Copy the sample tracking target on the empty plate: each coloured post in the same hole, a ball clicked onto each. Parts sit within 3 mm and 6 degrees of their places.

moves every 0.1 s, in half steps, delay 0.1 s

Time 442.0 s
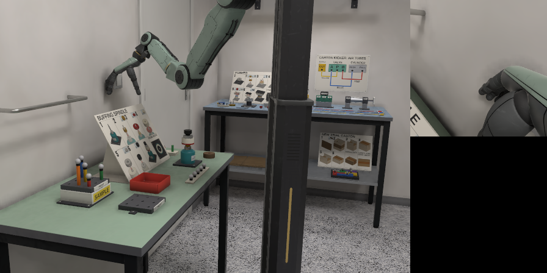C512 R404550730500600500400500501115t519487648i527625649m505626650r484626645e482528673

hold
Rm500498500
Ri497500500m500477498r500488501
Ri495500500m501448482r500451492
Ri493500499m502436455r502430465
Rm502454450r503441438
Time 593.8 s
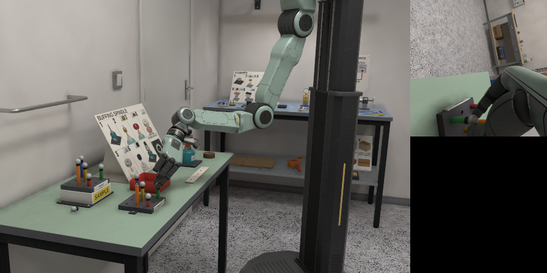C512 R460613589447584484524496403003t519539648i522569651m508554578r486551569e553566668

R502526501
R502526501
R502522501499500497500t504521493i504477491m500500499r500500499
R502514501
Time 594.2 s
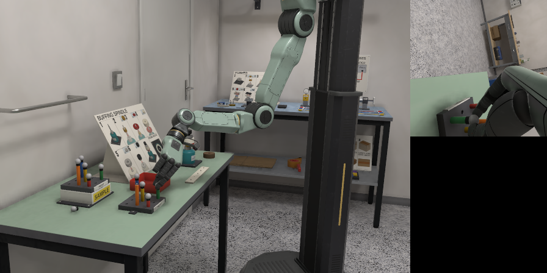C512 R460614589447583482524494403003t517540648i521569651m508554576r486552568e554566669

R502506501504500498500
R500506500
hold
hold
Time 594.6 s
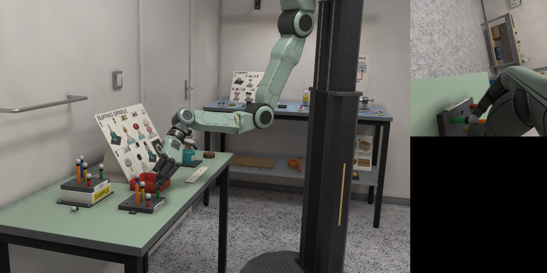C512 R460614589448584483524495403003t518540648i521569651m508554576r487552567e554566669

R502504501t503519494i504479492
R501500498504500501500t503516496i503482494
R501496498t502514496i503484495
R501494498503500499500t502512497i502486496
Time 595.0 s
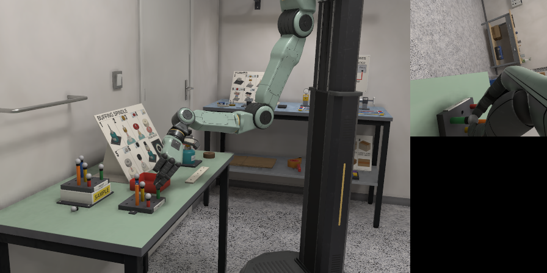C512 R460613589447584484524497403004t518539649i522569651m508554576r487552567e554566668

R500494500t501512497i502487496
Rt501511497i502488496
Rt501510497
Ri502489496
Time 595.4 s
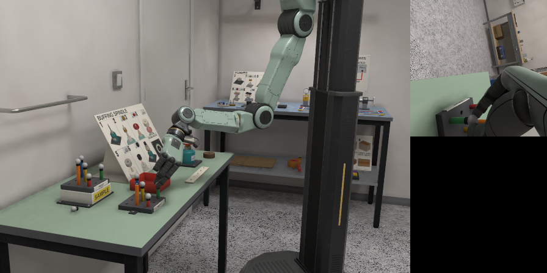C512 R460613589448584485524498403004t518539649i522569651m508554576r487552567e553566668

hold
Ri501490497
R500504500t501510498
R500506500t500506499i500494499
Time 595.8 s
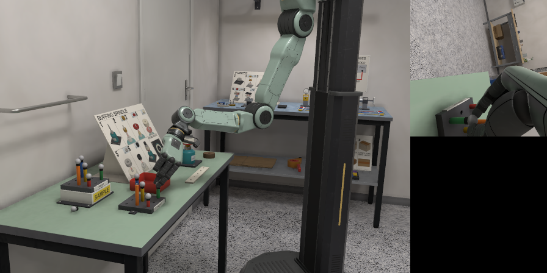C512 R460613589448584485524498403004t519538649i522570651m508554576r487552567e553566668

Rt500501500i500499500
Rt500499500i501500500
Ri501500499
Rt500499499i500501499
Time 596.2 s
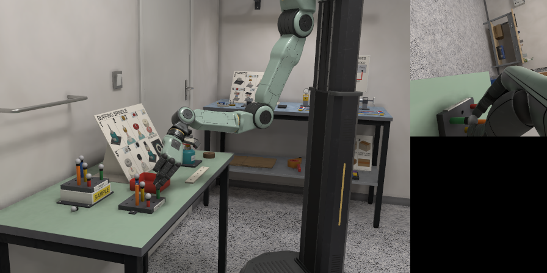C512 R460613589448584485524498403007t518537649i522571651m508554576r487552567e553566668

hold
Rt501496500i500504500
Rt501493500i499509500m500500502r500498505
Rt501495500m500499509r500497508
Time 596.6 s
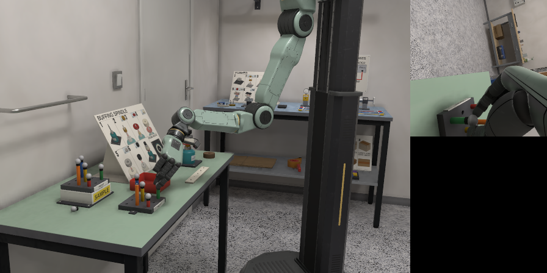C512 R460613589448584485524498403012t519533649i522575651m508554576r487551568e553566668

Rt501499500i499505500m500499506r500498509
Rm500499504r500499507
Rt500502500i499499499m500500503
Rr500500502
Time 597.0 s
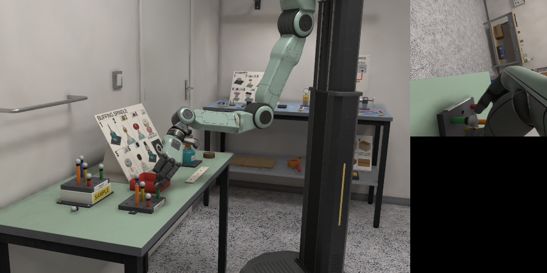C512 R460613589448584485524498403016t519532649i521580651m508553583r487549578e553566668

Rt500501500r500500501
Rm499500503r500500501
hold
Rm500500503
R500490500t500498500i500502500m500500503
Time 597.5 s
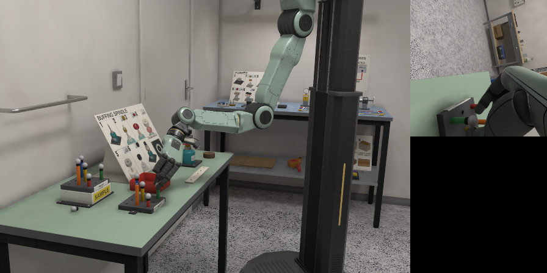C512 R460613589448584485524498403014t519533649i520579650m508552588r487549580e553566668

R499466502
R496448514502504501500
R489442546502512501500
R485448574501518503500
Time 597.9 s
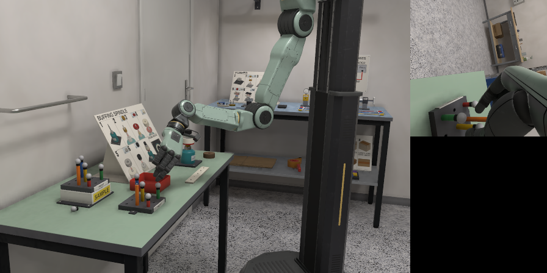C512 R459604594446584488520499402017t519531649i520581650m508552590r487549580e554567670

R480456588501518503500
R479466587502516504500
R482472574503514502500
R488482554502512501500
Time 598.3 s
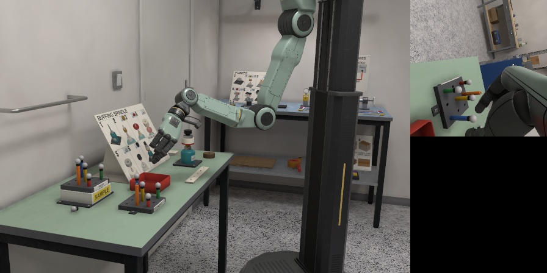C512 R455595612443582495508499400017t519531649i520581650m508552590r487549580e557569676

R494492527
R497500508
hold
hold
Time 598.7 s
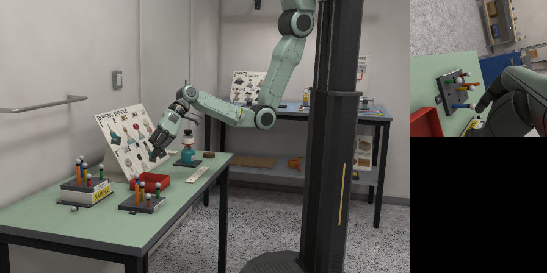C512 R454594616443582497505499400017t519531649i520581650m508552590r487549580e558569677

hold
B499500504
B498500510
B497500517
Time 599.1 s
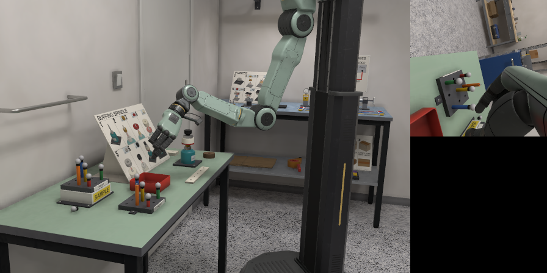C512 R456594613443582496507500400017t519531649i520581650m508552590r487549580e558569676

B496500522
R501500498 B495500528
B494500534
B493500539
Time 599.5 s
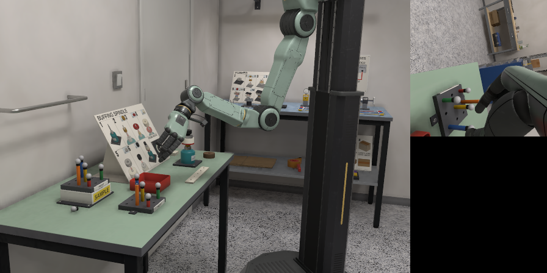C512 R465594601444582491515500401017t519531649i520581650m508552590r487549580e562569672

B492500543
B491500548
R501500498 B490500552
B490499556
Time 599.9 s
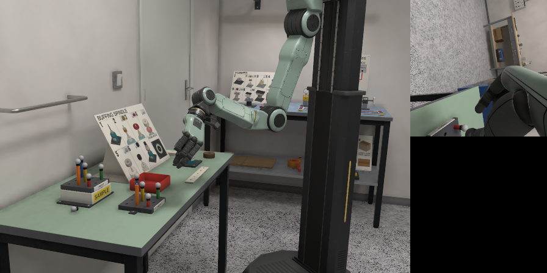C512 R483594582446582483529500404017t519531649i520581650m508552590r487549580e569569667

B489499559
B488499562
R502498501 B488499564
B488499566
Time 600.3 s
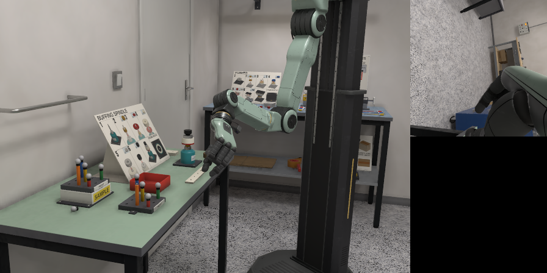C512 R512594562450582473547500412017t519531649i520581650m508552590r487549580e580569661

B488499567
B487499568
R500500500 B487499568
B487499568
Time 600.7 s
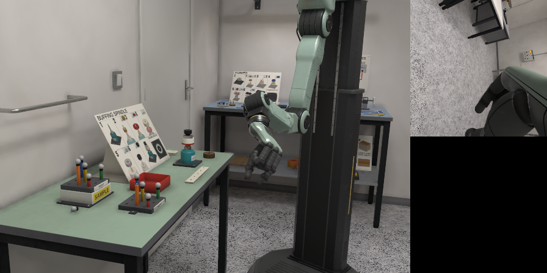C512 R546594546456582463564500423017t519531649i520581650m508552590r487549580e593569657

B488499568
B488499566
B488499565
B488499562
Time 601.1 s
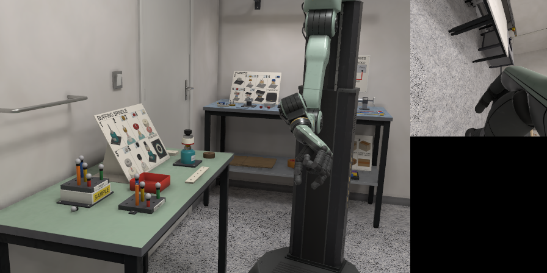C512 R588594537466582454580500440017t519531649i520581650m508552590r487549580e606569656

B489499559
B489499556
B490499553
B491499549
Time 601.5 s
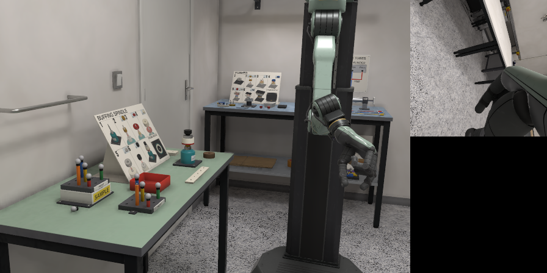C512 R616594537473582450588500453017t519531649i520581650m508552590r487549580e617569658

B492499544
R497500501 B493499540
B494500535
B495500529
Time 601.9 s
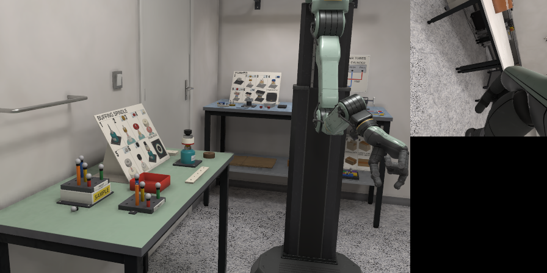C512 R640594541480582446594500465017t519531649i520581650m508552590r487549580e624569660

B495500524
B496500519
B498500513
R498500499 B499500507
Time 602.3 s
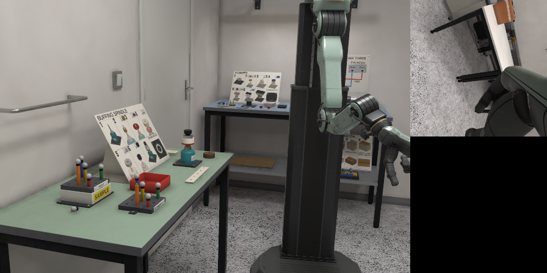C512 R649594543483582445595500470017t519531649i520581650m508552590r487549580e628569661

B501500501
B506500496
R498500499 B511500491
B517499487
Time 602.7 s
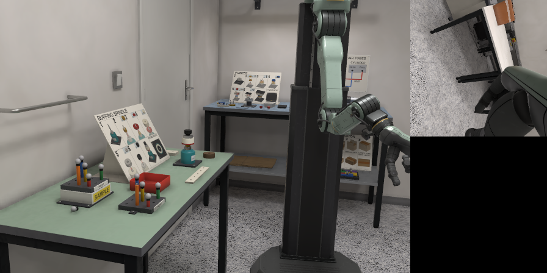C512 R645594539482582446595500468017t519531649i520581650m508552590r487549580e627569659

B523499482
B529499480
R498502499 B534499476
B539499472
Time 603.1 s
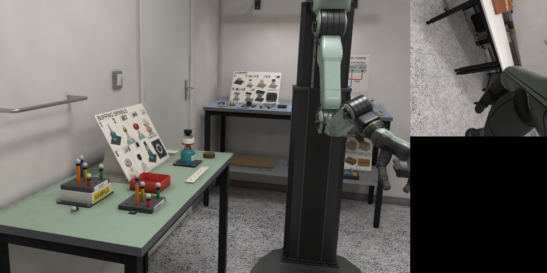C512 R630594525478582447592500461017t519531649i520581650m508552590r487549580e621569647

B543499468
B547498464
B551498460
R497500498 B555498459
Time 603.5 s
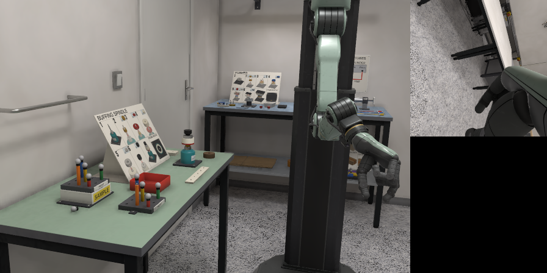C512 R604594505472582450587500451017t519531649i520581650m508552590r487549580e609569628

B558498456
B560497453
B562497451
R499500502 B563497452
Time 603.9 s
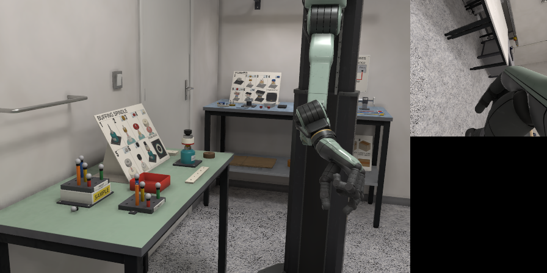C512 R567594485465582455579500439017t519531649i520581650m508552590r487549580e592569606

B564497452
B564497451
B564497451
B563497451
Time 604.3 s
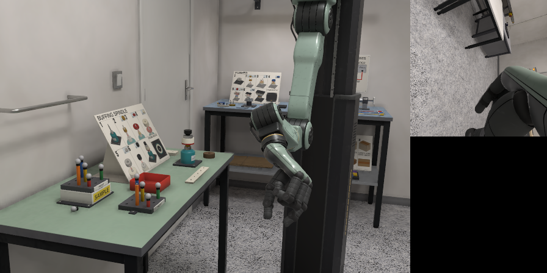C512 R532594471460582460570500429017t519531649i520581650m508552590r487549580e570569585

B562497452
B560497454
B558497456
B555497458
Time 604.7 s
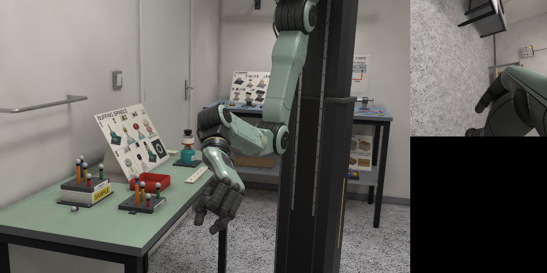C512 R492594461454582466559500419017t519531649i520581650m508552590r487549580e546569569

B551498462
B547498466
B543498467
B538498471
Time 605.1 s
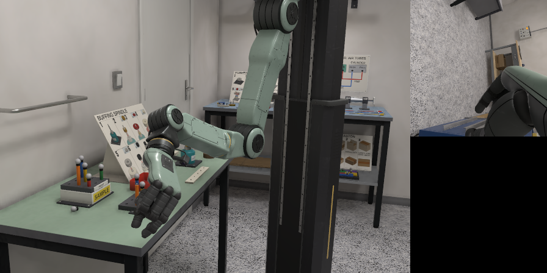C512 R456594458450582473548500412017t519531649i520581650m508552590r487549580e525569559

R502498501 B533499476
B528499481
B523499485
R503498499 B517499489
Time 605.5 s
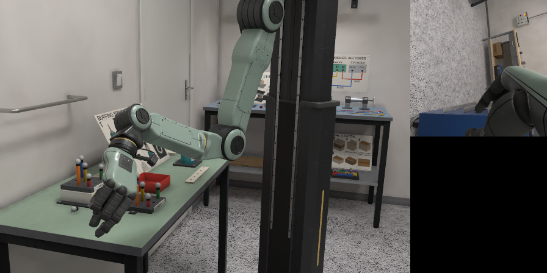C512 R438594458449582476542500409017t519531649i520581650m508552590r487549580e513569554

B511499493
hold
hold
hold
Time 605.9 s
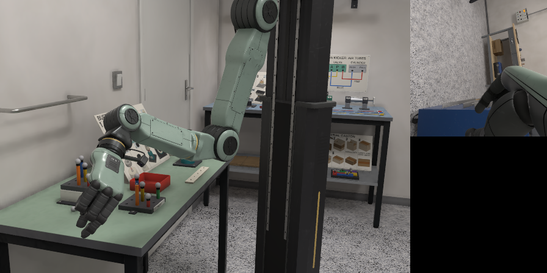C512 R437594457448582476542500409017t519531649i520581650m508552590r487549580e510569552

R502500501
hold
hold
hold
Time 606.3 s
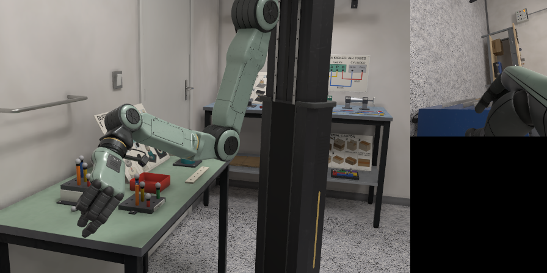C512 R436594458448582476542500409017t519531649i520581650m508552590r487549580e510569553

hold
hold
hold
R494504516500512500500
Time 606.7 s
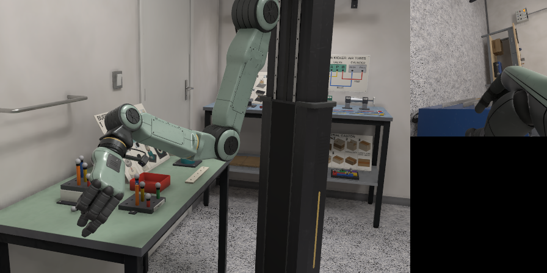C512 R436594458448582477540500409017t519531649i520581650m508552590r487549580e510569553

R488508533500524500500
R483510544499530502500
R481510547501534503500
R481514550502538501500
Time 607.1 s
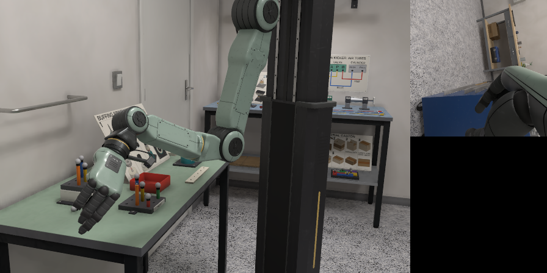C512 R432596469444582490517500401017t519531649i520581650m508552590r487549580e515572558

R480514549499538502500
R480512549501538503500
R480510549501538503500
R480512549501536503500
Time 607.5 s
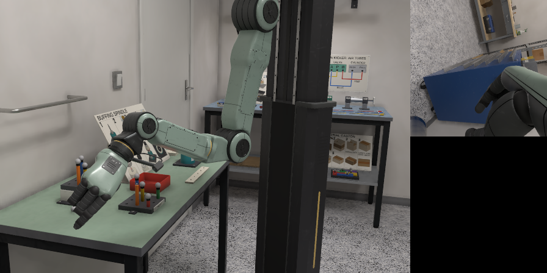C512 R428599479442582504492499400017t519531649i520581650m508552590r487549580e521573562

R478512548502536501500
R480514549502538501500
R480514549503538502500
R477512549503538502500
